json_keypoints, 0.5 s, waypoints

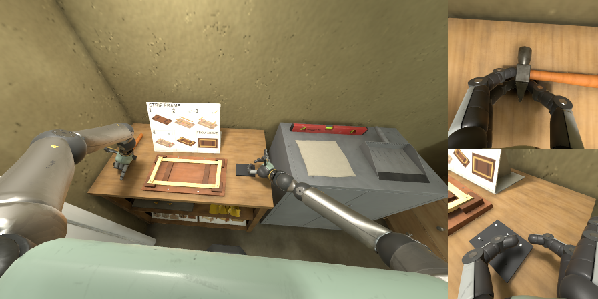R 611 -115 48, 70 53 -47, 65 -76 11, 14, tips 0 -17 129, 23 102 129, 0 15 131, -23 102 129. L 557 626 22, 0 50 -87, 100 -2 -1, 14, tips 0 14 144, 23 -20 146, 0 -18 146, -23 -87 141. Base. Head 5 52. Camera 131 7 766, 62 5 -79, 8 -100 0
{"right": {"points": [526.6, -179.3, 104.3, 599.7, -102.3, 45.7, 622.0, -128.3, 49.5], "thumb": [0.0, -16.9, 129.0], "index": [23.0, 102.4, 129.5], "middle": [0.0, 15.3, 130.8], "ring": [-23.0, 102.4, 129.1]}, "left": {"points": [557.1, 565.8, 125.8, 573.9, 625.7, 21.8, 539.6, 626.3, 22.2], "thumb": [0.0, 13.7, 143.8], "index": [23.0, -19.7, 145.9], "middle": [0.0, -18.3, 145.7], "ring": [-23.0, -86.7, 140.6]}, "base": [0.0, 0.0, 0.000], "head": [0.081, 0.901]}

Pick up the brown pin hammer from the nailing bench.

{"right": {"points": [526.4, -179.4, 104.4, 599.3, -102.1, 45.9, 622.1, -128.8, 49.7], "thumb": [0.0, -16.8, 129.0], "index": [23.0, 102.3, 129.5], "middle": [0.0, 15.8, 131.2], "ring": [-23.0, 103.2, 128.3]}, "left": {"points": [557.8, 565.5, 178.3, 567.6, 625.6, 74.5, 547.6, 626.0, 74.7], "thumb": [0.0, -5.5, 134.3], "index": [23.0, -3.7, 139.9], "middle": [0.0, -3.2, 140.4], "ring": [-23.0, -79.7, 144.6]}, "base": [0.2, -0.4, 0.000]}
